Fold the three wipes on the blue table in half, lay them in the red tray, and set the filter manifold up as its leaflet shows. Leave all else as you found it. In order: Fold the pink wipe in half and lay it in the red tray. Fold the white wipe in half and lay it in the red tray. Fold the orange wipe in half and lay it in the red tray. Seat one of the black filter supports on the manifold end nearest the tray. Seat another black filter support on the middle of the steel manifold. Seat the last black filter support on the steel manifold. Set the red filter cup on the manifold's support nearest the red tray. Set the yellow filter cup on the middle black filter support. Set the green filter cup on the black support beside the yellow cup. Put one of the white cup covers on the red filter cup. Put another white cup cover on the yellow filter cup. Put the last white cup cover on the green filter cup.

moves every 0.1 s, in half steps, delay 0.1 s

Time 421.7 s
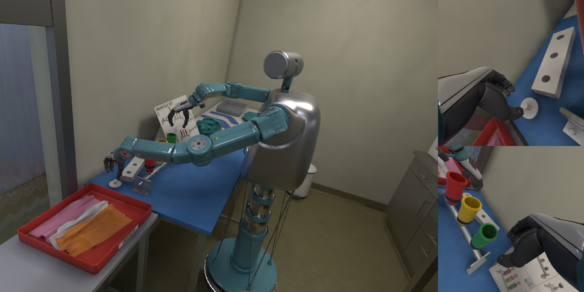C524 R471623571497600500400497495044t516517625i521576626m504576626e540579634 L413663497492599507577510438041t515481624i521425625m504425625e502604463

R529510563501506498500t500501500 L500508500
R530512568501506498500e537502556 L500508500
R530514568500506500500e539502555 L500508503
R530514571500508500500e543504553 L502508501
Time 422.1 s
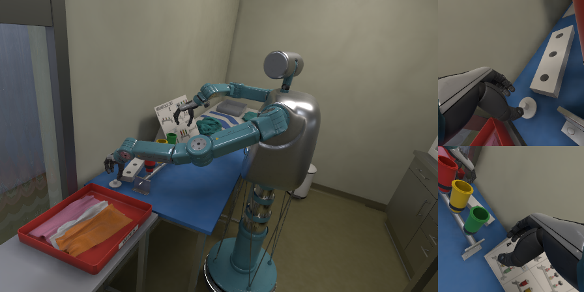C524 R477625585497600500400497499042t516518625i521575626m504575626e548580646 L413664497492599507577510438041t515481624i521425625m504425625e502604464

R530516571498508499500e546506550 L500508500
R529516573500508500500 L500508500
R529520573501506498500 L500510500
R529522573501506498500 L500510500
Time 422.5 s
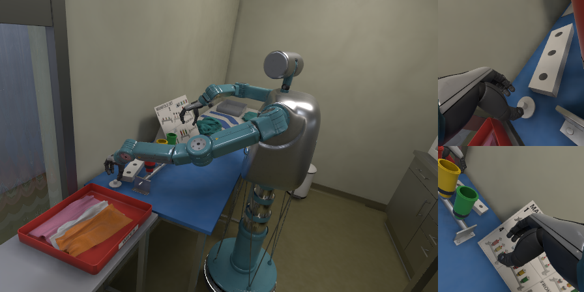C524 R483628600497600500400497505042t516518625i521575626m504575626e558581656 L413666498492599507577510438041t515481624i521425625m504425625e502605465

R528524574500506500500 L500508500
R528528574500506500500 L500508500
R529530573500506500500 L500508500
R529532570500506500500e555502529 L500510500
